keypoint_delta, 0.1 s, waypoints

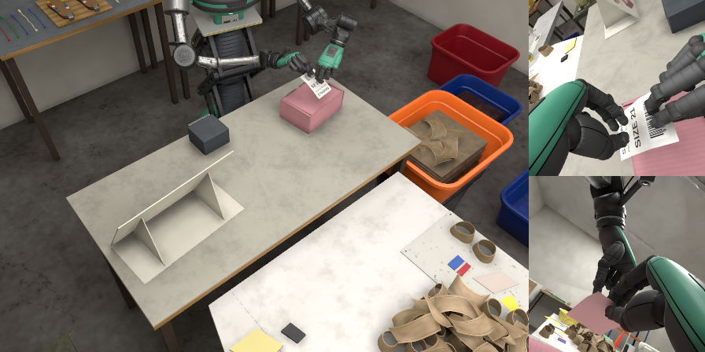R 183 1143 1503, 68 34 -65, 26 -94 -22, 0, tips 15 39 125, 22 50 124, 6 49 123, -10 43 56, -22 42 51. L 226 1135 1466, -5 100 4, 51 -1 86, 6, tips 15 -36 125, 24 -57 125, 6 -57 125, -10 -40 66, -21 -39 60. Base. Camera 1341, 1 76 65, 100 -1 0

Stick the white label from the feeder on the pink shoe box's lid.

R498499500501500500501500500t501517494i500493498m500495498r500499500l500500500 L499499501497501494502500502t500500500i500500499m500500500r500500500l501500499 B500501500
